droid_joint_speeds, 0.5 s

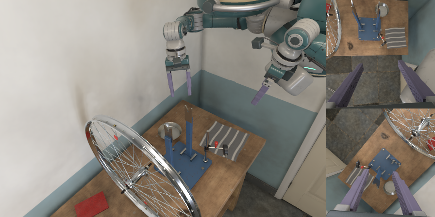R joints 54 74 -42 103 -89 96 -11, 327 -321 1438, 10 18 -98, 59 -80 -9, 53. L joints 90 7 -69 100 -80 95 10, 249 -63 1513, -11 -27 -96, -99 -8 14, 80. Torso joints 1018. Camera 863 105 2002, -52 -51 -68, -65 76 -7

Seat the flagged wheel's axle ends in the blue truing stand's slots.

[-0.20, 0.07, 0.11, -0.31, 0.32, -0.46, 0.07, 0.45, -0.05, -0.10, 0.17, 0.11, 0.09, -0.22, 0.16, 0.00, 0.000]
